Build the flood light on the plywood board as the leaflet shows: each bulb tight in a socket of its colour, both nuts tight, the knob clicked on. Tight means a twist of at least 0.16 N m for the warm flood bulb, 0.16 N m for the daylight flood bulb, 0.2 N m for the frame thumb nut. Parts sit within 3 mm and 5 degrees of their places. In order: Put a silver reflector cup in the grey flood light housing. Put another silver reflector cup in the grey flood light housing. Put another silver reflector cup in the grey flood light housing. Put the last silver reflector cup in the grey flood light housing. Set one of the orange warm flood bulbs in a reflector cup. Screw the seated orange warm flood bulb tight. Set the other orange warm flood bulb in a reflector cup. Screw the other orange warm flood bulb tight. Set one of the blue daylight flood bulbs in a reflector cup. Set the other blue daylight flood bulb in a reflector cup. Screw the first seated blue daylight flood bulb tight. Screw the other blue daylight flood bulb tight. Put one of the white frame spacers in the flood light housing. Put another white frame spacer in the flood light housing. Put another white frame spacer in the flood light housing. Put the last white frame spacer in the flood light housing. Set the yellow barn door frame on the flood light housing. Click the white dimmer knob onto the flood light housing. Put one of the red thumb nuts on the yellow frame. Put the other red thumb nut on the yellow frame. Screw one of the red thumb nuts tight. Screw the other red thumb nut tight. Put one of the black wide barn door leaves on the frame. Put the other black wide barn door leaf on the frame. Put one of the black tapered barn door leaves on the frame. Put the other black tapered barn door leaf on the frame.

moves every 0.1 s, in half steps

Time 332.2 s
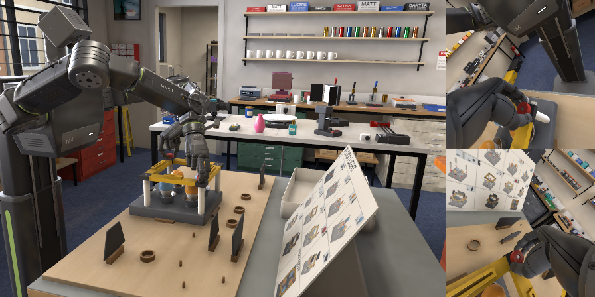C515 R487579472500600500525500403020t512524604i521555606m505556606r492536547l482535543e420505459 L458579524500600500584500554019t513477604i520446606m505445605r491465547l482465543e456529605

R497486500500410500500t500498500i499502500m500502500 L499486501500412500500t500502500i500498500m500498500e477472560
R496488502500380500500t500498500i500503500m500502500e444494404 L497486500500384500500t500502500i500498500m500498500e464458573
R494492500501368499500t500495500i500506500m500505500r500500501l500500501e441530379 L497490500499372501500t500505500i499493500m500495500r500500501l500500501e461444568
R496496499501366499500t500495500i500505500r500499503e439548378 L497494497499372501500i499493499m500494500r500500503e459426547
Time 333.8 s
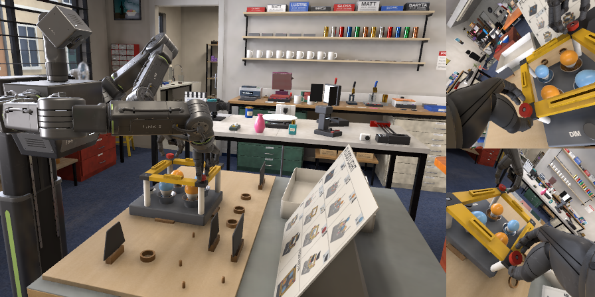C515 R487578471500600500521500598034t512516604i520562606m505562606r492534556l482532549e413533434 L458577524499600499400499491033t513483604i520438605m505437605r491466555l482467550e441490583

L496500502503438497500
hold
hold
hold
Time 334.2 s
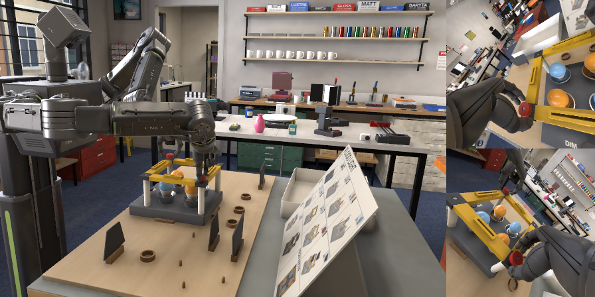C515 R487578472500600501515499599034t512516604i520562606m505562606r492534556l482532549e414533434 L458578524500600500410500456033t513483604i520438605m505437605r491466555l482467550e438487574

hold
R497502500499502499500t500504500i500495500m500496500 L499502501t500497500i500504500m501504500
R497504500t500505500i500494500m500494500 L499504501500502500500t500495500i500505500m501505500
R497504500500504500500i500494500 L499504501500504500500i500505500m500505500
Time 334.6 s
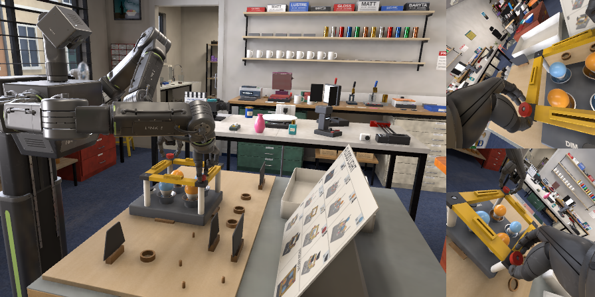C515 R487578472500600500515500599030t512518604i520560606m505561606r492534556l482532549e414533434 L458578524500600500410500457030t513482604i520439605m505439605r491466555l482467550e438488573

R497502503500504500500t500504500i500493500m500494500 Lt500496500i500505500m500505500
R497500503500504500500t500504500i500494500m500494500 L500500503500504500500t500496500i500505500m500505500
R497498503500512500500t500499500i500493500m500494500 L499500501500510500500t500501500i500505500m500505500
R499498501500546500500t500502499i499497499m500498499 L499500501500544500500t500501500i500501500m500501500
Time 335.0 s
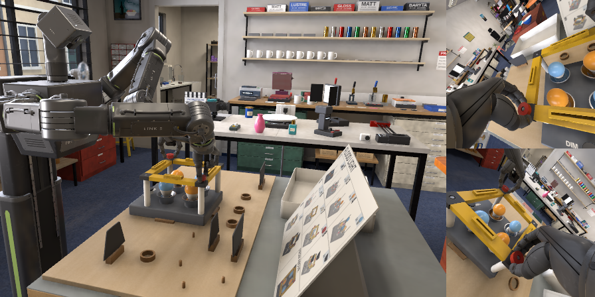C515 R487578472500600500517500598021t512521605i521554606m505555606r492534556l482532549e413533433 L458578524500600501409500459021t513479605i520445605m505445606r491466555l482467550e438488574

R497500500497586500500t501509498i499496498m500497498r500500499l500501499e450468456 L497500503500584500500t500494499i500502499m500502499e520512576
R497498500499616499500t502516496i498495497m500495497r500500497l500500498 L497500503500614500500t501487497i499504499m500504498r500500498l500499498
R497498500501630499500t502515496i498493497m500493497l501500498 L497500503497626500500t501484496i499507498m500507497l501500498
R497498503503632497500i498491498m500492497l501500498e463404498 L497500503497626500500i499508498r500500497e530552638
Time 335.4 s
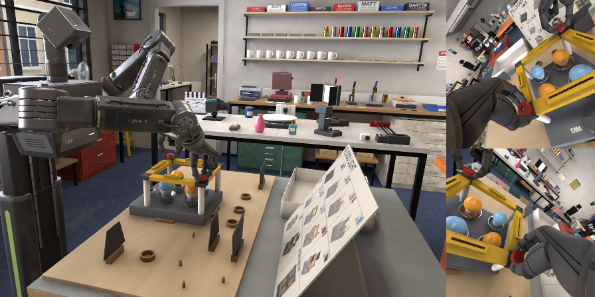C515 R487579472499600498568502573018t513524604i520554605m505555606r492534553l482533548e405526427 L458579524500600501401500513019t513477604i520445605m505446605r491466554l482467548e441490588

R497498503503630497500t501512497r500500498l501501498e484398523 L497500503499626501500i499509497m499508497l501499498e533576643
R496498502501630499500r500500498l500500498e502428530 L497500503500626500500r500500498l501500498e527586635
R497498500500630497500m499492497r499500498l500500498 L497500503500628500500r500500498e515576610
R497496500500630497500 L497500503497624500500i499510497r500500498l500500498
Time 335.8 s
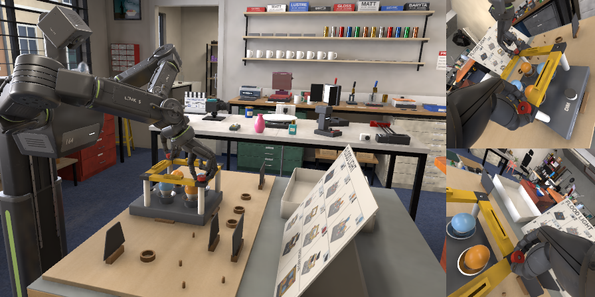C515 R487579472498600500600502508018t512524604i520553606m506555605r492534551l483533546e404513430 L458579524499600502434498576018t513476604i520445605m505447605r492466552l483467546e445501610

R497496500498626496500t503512496i499492497r500500498l500501498 L497498500496620499500e513572559
R497498500497624497500 L500498500494618500500t500488497i498511497r500500498l500500498e529606546
R497498500496628499500 L499498501496622502500
R496498502497632500500r500501498l500501499e566478611 L499500501497626503500r500499498l500499499
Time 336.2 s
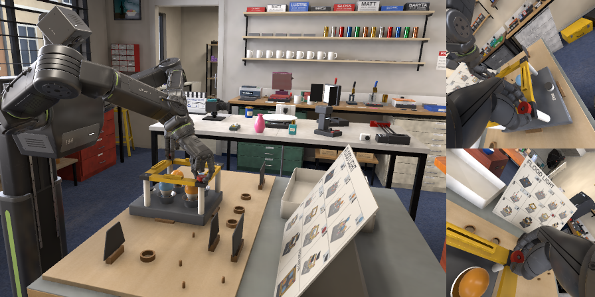C515 R488579472500600501580501440018t513523604i521553605m505554605r492534549l482534544e411508442 L458579524501600502497498600018t513476604i520445605m504447605r492466549l482467544e448515618

R496498502497634500500e564480625 L499500501497630503500
R496496502497608500500e549486609 L496500502497632503500
R494496503497566500500 L496498502499632504500e537542417
L496498502499606504500t499489496r500499499l500499499
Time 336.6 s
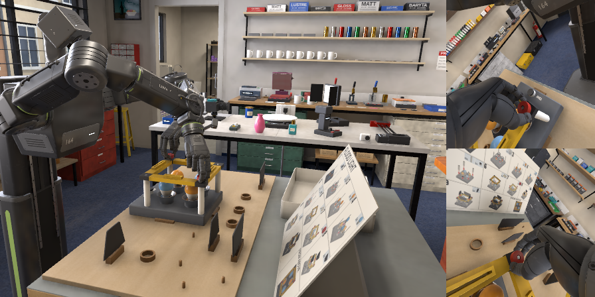C515 R488579472500600500528500404018t514523604i521553605m505554605r492535548l482534543e419506458 L459579524501600500566499575018t513475604i520444606m504446605r492465548l482466544e454527610

R496496502t500513497r499501499l500501500 L497498500500566503500
L496498502
hold
hold
